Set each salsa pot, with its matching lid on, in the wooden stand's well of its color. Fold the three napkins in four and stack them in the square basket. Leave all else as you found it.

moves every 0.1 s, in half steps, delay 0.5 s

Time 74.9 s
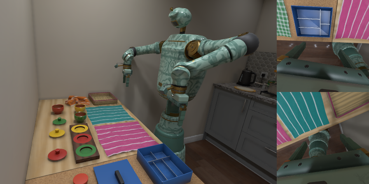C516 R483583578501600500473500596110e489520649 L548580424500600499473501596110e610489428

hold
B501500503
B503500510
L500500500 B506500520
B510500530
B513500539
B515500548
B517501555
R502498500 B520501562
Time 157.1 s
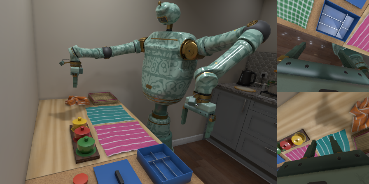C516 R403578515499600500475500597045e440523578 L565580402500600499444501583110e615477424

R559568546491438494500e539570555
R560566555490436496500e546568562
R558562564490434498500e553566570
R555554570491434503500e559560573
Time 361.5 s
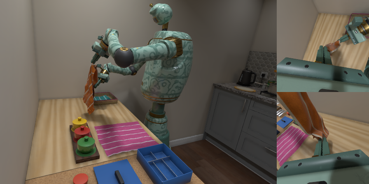C516 R428584540467556424408500539002e493562636 L428537520443580518575541551002e483517447

R498468500514496500500 L519522471516482499500
R498464500516496503500 L519524469519480497500
R496464501516496503500 L521524469517478497500
R496464501516498503500 L521522471517478497500
R496464501516498501500 L519522471517480497500
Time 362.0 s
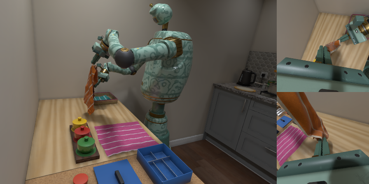C516 R428583540467557425408498539002e491561636 L428538519443580518574540554002e485518446

R496464499516496501500 L519524469517480497500
R496466499514496502500 L519522469516480499500
R498466502514496502500 L519522469516480499500
R498464502516496503500 L521522471517480497500
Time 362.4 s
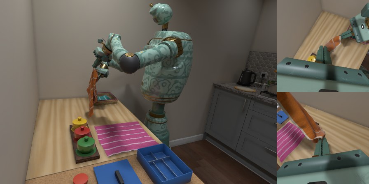C516 R427575540468566432407493536002e485556635 L433543512442579520565530570002e492523439

R496464499516496503500 L519522471517480497500
R496464499516498501500 L519524471516480499500
R496464501516498501500 L519524473516480499500
R496464501514496502500 L513524480516482501500
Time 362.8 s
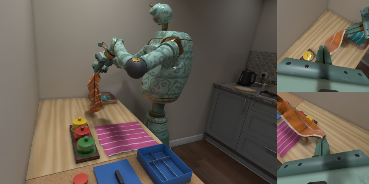C516 R426569540469572438406488533002e478550633 L436548506440577521555520581002e500527432

R498462498510494504500 L504526501512490504500
R499464496507492505500e484478487 L495530519505498509500
R499464496505492505500e486480488 L489530529502500511500
R499462496506492503500e486476489 L489530531504500511500
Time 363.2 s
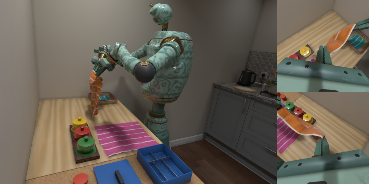C516 R425560540469579447406483529002e471542630 L441554499438575521540507591002e510529426

R499462496506494503500 L489528529504500511500
R501462496505494505500 L489530527504500513500
R501464496505492505500 L489530527504500513500
R499462494506492503500 L489530529504500511500
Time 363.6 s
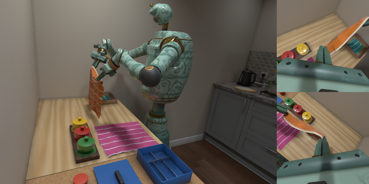C516 R424552540469582453405478523002e466536627 L442560498434572523532500595002e515534425

R499462496506492503500 L489530529502500511500
R499464496505492505500 L491528529502500511500
R499466496505492505500 L491526527504500511500
R501468496504494503500 L492524523505498509500
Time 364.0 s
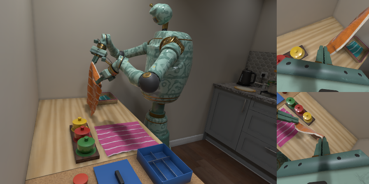C516 R423544539469584455405474517002e463530625 L439566505428565525532500595002e515541430

R501474496504496503500 L495520517503500507500
R500482498 L498514510501500504500
R500486500500498502500 L500510502
R500492502
